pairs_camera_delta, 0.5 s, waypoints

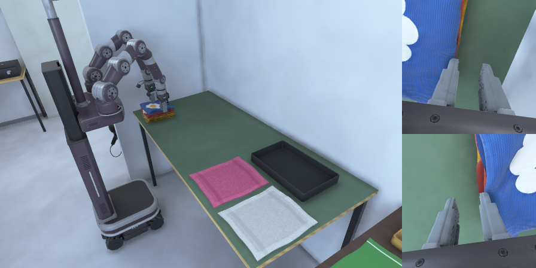R -259 -174 1777, 5 84 54, -50 -45 75, 30. L -375 -268 1944, 9 86 50, -50 -40 77, 29. Base. Camera 1629, -7 -85 -52

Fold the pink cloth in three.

R: position x=-21 y=-52 z=-47 rotation rx=-1.5 ry=-0.4 rz=-1.8 | L: position x=-20 y=-48 z=-44 rotation rx=+1.6 ry=-1.8 rz=+0.1 | base forward=+0 left=+0 turn_left=+0.0
